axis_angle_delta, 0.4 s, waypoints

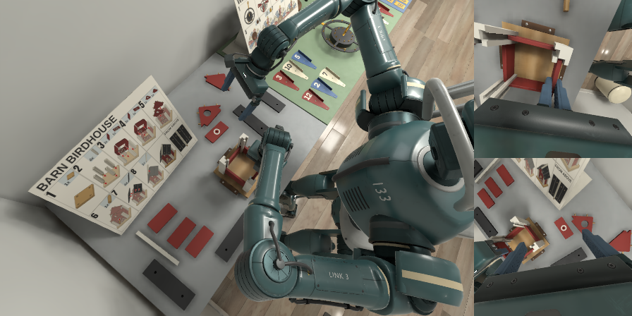R 486 -175 233, 32 27 -91, 64 -77 0, 110. L 350 -26 111, -1 0 -100, -91 41 1, 7. Base. Camera 443 249 819, -1 -38 -92, -97 -21 10

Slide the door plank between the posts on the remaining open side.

right position: 0.0 0.0 0.0
left position: 0.0 0.0 -4.5; rotation: -0.58 -0.78 -0.24 0.1; gripper: 0.0
base: 0.0 0.0 0.0
